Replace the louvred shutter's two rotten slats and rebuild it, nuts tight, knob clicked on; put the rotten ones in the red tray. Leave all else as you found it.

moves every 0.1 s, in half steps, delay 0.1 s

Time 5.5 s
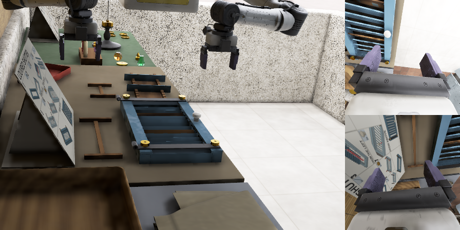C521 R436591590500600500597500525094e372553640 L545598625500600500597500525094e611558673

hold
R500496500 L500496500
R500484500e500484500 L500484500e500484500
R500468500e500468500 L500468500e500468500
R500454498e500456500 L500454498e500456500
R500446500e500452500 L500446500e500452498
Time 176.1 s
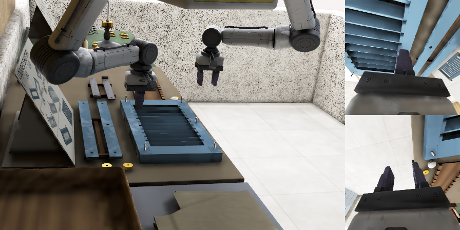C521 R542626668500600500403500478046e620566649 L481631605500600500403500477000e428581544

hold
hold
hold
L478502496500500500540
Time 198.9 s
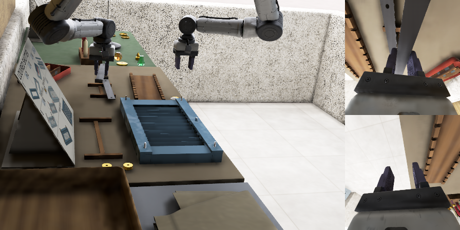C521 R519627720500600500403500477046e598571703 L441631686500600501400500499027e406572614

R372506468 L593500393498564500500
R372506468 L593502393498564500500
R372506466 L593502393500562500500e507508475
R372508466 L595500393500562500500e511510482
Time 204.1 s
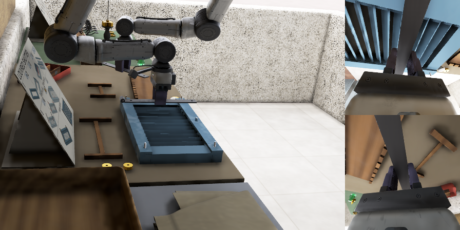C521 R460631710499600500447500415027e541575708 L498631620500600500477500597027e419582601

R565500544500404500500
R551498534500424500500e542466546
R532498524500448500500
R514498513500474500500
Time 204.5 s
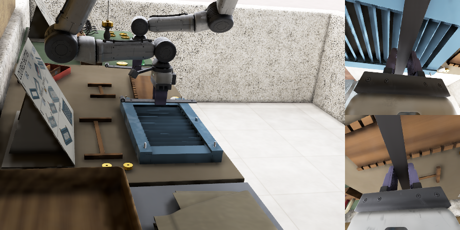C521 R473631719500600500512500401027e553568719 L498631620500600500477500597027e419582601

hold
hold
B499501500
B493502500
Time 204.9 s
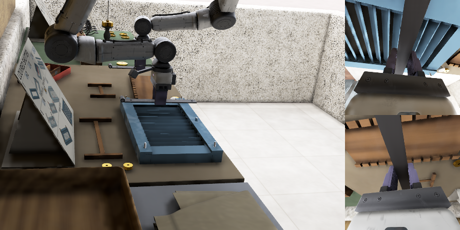C521 R475631720500600500523500403027e555566721 L498631620500600500477500597027e419582601

B483506500
B470510501
L501500492500500500500 B458514501
B449517501
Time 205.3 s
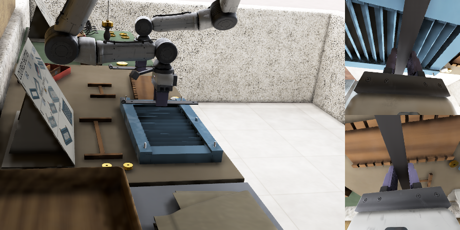C521 R476631715500600500523500403027e556566715 L500631615500600500477500597027e421582594

B442520501
B438521501
B436522501
L500498500 B438521501
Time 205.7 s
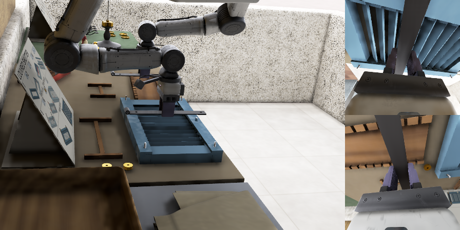C521 R482631690500600500523500403027e561566691 L506631590500600500477500597027e427582571

B442520501
B449518501
B458515501
B469510501
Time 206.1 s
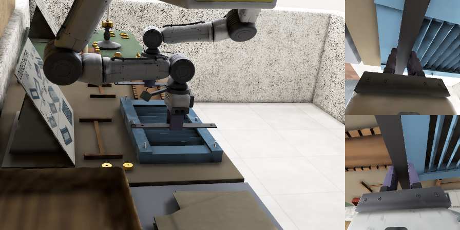C521 R488632665500600500524500403027e567566667 L512631565500600500476500597027e433582545

B481506500
hold
hold
hold
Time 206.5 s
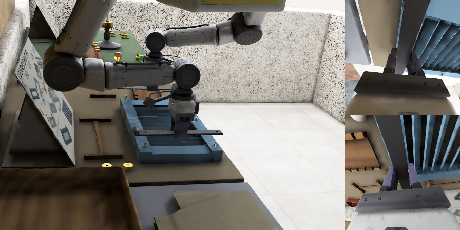C521 R490632655500600500524500403027e570566657 L514631555500600500476500597027e435582536

hold
hold
R500500498
hold
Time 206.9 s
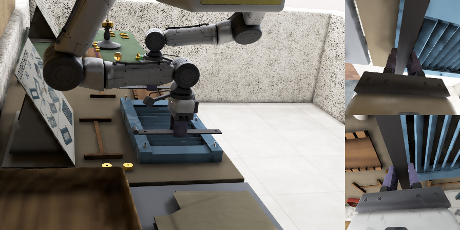C521 R490631656500600500524500403027e569566658 L514631556500600500476500597027e435582536

hold
hold
hold
R503512507 L503514507
R508526512500502500500 L504528511500502498500
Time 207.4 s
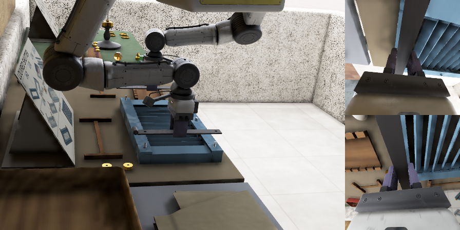C521 R490631656500600500524500403027e569566658 L514631556500600500476500597027e435582536

R508534510 L504534509
R503528507 L501528504
R500516502 L500516500
hold
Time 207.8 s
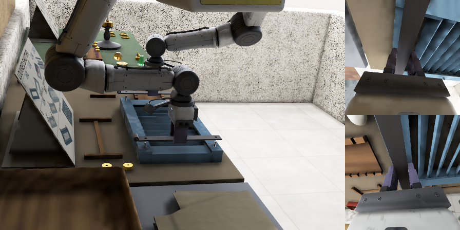C521 R491637658500600500523500403027e569568656 L515638558501600500477500597027e436583537

hold
hold
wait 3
R498498502
hold
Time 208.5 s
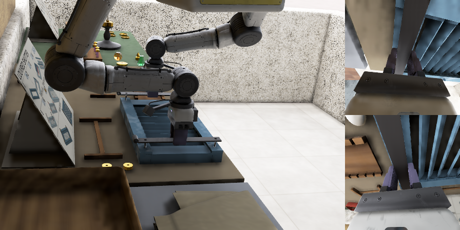C521 R491638658500600500523500403027e569568656 L515638558501600500477500597027e436583536

hold
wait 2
R500500502 L500500502
R500502502 L500502502
R500504500 L500504502
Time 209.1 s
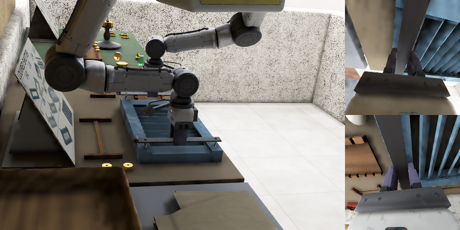C521 R491638658500600500523500403027e569568656 L515638558501600500477500597027e436583536

R500504500 L500504500
R500506500 L500506500
R500506500 L500506500
R500508500 L500508500
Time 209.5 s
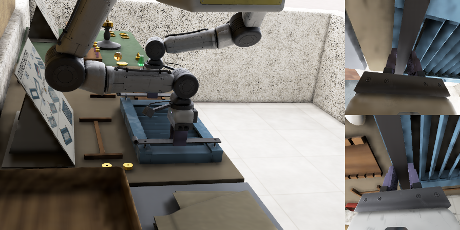C521 R491639658500600500523500403027e569568656 L515640558501600500477500597027e436583536

R500510500 L500510500
R500512500 L500512500
R500510500 L500510500
R500510500 L500510500
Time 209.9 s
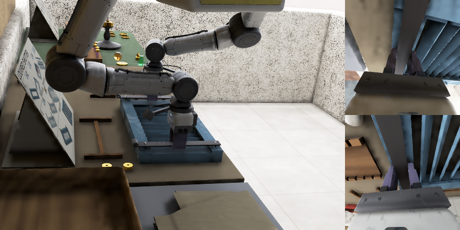C521 R491642658500600500523500403027e568569655 L515642558501600500477500597027e436583536

R498510500 L500510500
hold
hold
hold
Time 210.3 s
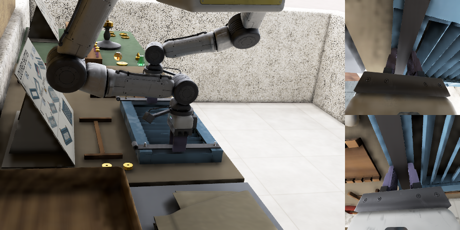C521 R491644658500600500523500403027e567569654 L515644558500600500477500597027e437584536

R500500500500500500519 L500502500500500500519
hold
hold
hold
hold
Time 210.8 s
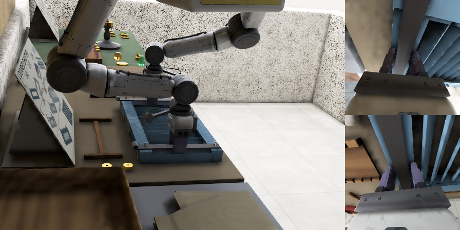C521 R491644658500600500523500403044e567569654 L515644558500600500477500597042e437584536

hold
R502488500 L500484500
R502468500 L498458500
R508444512500496500500 L487438493500488500494
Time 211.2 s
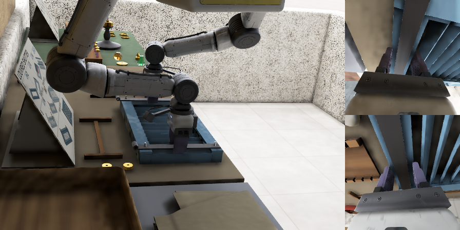C521 R491642658500600500523500403046e568569654 L515642558500600500477500597046e437584536

R521428530500488500500 L467432481500466500500
R540438557500474500494 L442448462500436500500e454476420
R558468582500462500500 L419474446500408500500e443460385
R571494597498456500500 L403494435500392500500e439444362
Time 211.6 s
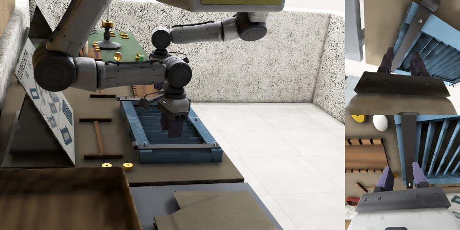C521 R497630666499600500535501406046e574564661 L507630553501600500448500586040e431581528

R574500602498454500500 L397500431500388502500e443430361
R566506592500456500500 L408504440500394502500e455430382
R553516575502462500500 L429508456500404500500e472442411
R537534550502474498500 L449522468500430500500e484460444
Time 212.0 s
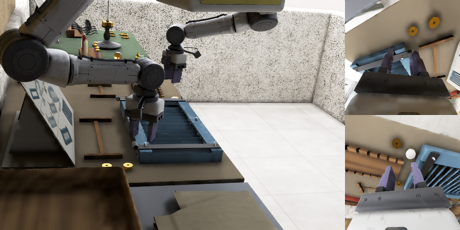C521 R511631686500600500562500422040e584555667 L487630540500600500403500526040e420568501

R523548529500488498500 L464540477500466500500
R510554512500496500500 L476554485
R501550504 L489554492
R502534502 L498540498500500500500
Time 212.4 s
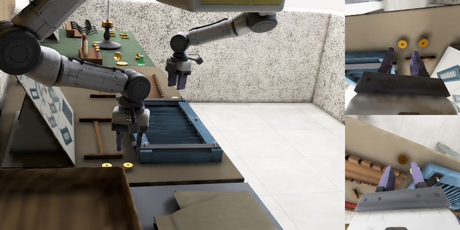C521 R515640691500600500569500428040e584556666 L480639536500600500400500503040e417562494

R500516500 L502520500
hold
hold
hold
